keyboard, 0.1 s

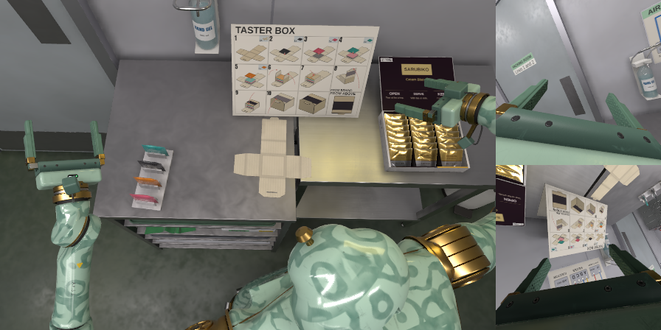R 404 759 468, -60 56 58, -74 -11 -66, 110. L -375 660 333, -19 -23 95, 76 57 29, 110. Base. Camera 1934, 0 93 36, 100 0 0

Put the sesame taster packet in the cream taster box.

L> d10 f25 w8 k7 l5
